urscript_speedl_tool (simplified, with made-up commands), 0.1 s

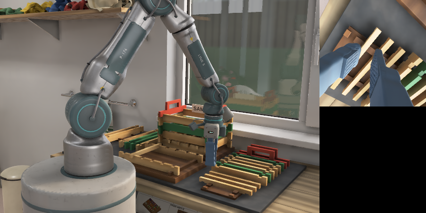R 189 426 1201, -1 100 1, 27 -1 96, 21. Base. Camera 526, 0 18 98, 100 -1 0

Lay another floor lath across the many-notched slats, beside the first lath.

speedl(in_tool([-0.132, -0.051, 0.047, 0.00, -0.01, 0.72]), a=5)
rq_move(197)
set_base([0.000, 0.000, 0.00])
